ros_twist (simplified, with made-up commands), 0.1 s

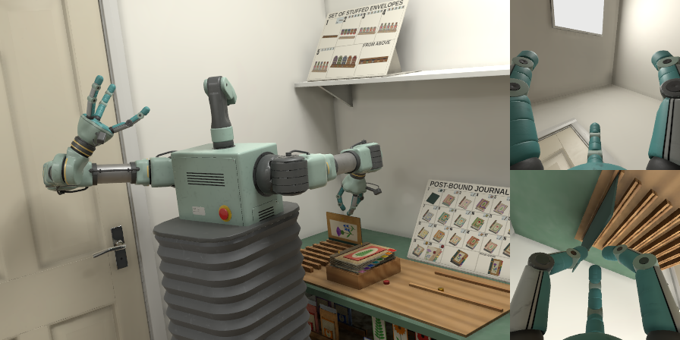R 663 0 174, 10 40 -91, -95 30 2, 22, tips 0 -19 146, 16 10 147, -16 9 146. L -262 80 720, 53 -39 75, 43 -64 -64, 142, tips 0 82 147, 71 -41 147, -71 -41 147. Base. Camera -1237 -1199 756, 74 64 -17, 64 -76 -11

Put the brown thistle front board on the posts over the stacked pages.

right_twist: {linear: {x: 0.005, y: 0.008, z: -0.020}, angular: {x: -0.03, y: -0.03, z: 0.08}}
right_gripper: {position: 0.022}
right_thumb: {thumb_x: 0.000, thumb_y: 0.000, thumb_z: 0.000}
right_index: {index_x: 0.000, index_y: 0.000, index_z: 0.000}
right_middle: {middle_x: 0.000, middle_y: 0.000, middle_z: 0.000}
left_twist: {linear: {x: -0.001, y: 0.003, z: 0.000}, angular: {x: 0.00, y: 0.00, z: 0.00}}
left_gripper: {position: 0.142}
left_thumb: {thumb_x: 0.000, thumb_y: 0.000, thumb_z: 0.000}
left_index: {index_x: 0.000, index_y: 0.000, index_z: 0.000}
left_middle: {middle_x: 0.000, middle_y: 0.000, middle_z: 0.000}
cmd_vel: {linear: {x: 0.000, y: 0.000}, angular: {z: 0.00}}
